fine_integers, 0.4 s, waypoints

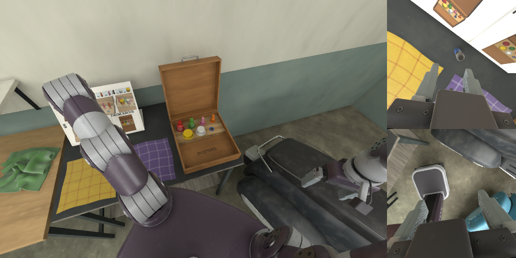R 282 -301 304, 0 0 -100, 0 -100 0, 94. L 285 618 113, 8 15 -99, 88 -48 0, 46. Base. Head 21 54. Camera 10 28 802, 55 21 -81, 36 -93 0
28235,-30054,30362,31409,0,-19,9400,28522,61846,11346,-26162,-15568,-2205,4644,0,0,0,3632,9360

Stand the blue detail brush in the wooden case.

28233,-30081,30356,31422,0,-10,9400,30706,63082,8789,-26160,-15569,-2205,4644,5,-9,-2,3631,9359
